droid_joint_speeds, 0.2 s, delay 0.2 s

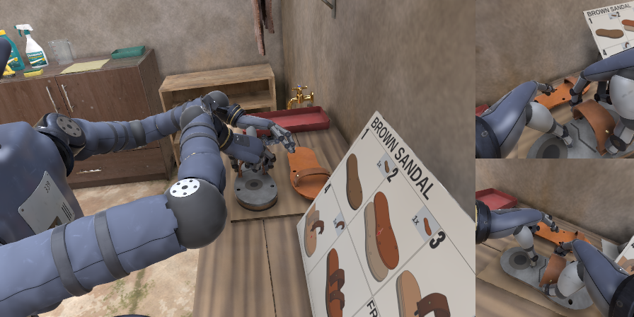R joints 93 -9 -90 83 -128 80 -72, 520 221 59, 5 34 -94, 99 -12 1, 61, tips 15 9 124, 24 84 125, 7 85 125, -10 41 57, -21 41 52. L joints 34 59 -22 104 84 -51 12, 581 260 58, 17 -52 -84, -92 23 -33, 96, tips 19 11 122, 23 -106 124, 6 -106 125, -10 -40 66, -22 -39 59. Torso joints 446. Camera 440 -524 518, 5 87 -50, 98 -13 -12

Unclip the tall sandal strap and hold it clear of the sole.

[0.06, 0.00, 0.06, -0.02, 0.06, 0.03, -0.05, 0.52, 0.000, 0.000, 0.000, 0.000, 0.000, 0.000, 0.000, 0.000, 0.000, 0.000, 0.000, 0.000, 0.000, 0.000, 0.000, 0.00, 0.00, 0.00, 0.00, 0.00, 0.00, 0.00, 0.00, 0.000, 0.000, 0.000, 0.000, 0.000, 0.000, 0.000, 0.000, 0.000, 0.000, 0.000, 0.000, 0.000, 0.000, 0.000, 0.000]
